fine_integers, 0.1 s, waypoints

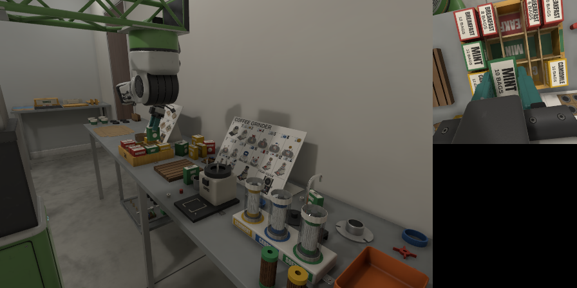R 542 570 171, -36 0 -93, 0 100 0, 41. Base. Camera 25 -690 483, 59 75 -30, 79 -62 1
54181,57048,17074,17,-27715,9,4117,0,0,0

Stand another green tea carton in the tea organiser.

54153,57107,17061,-124,-27768,-15,3896,-315,802,1
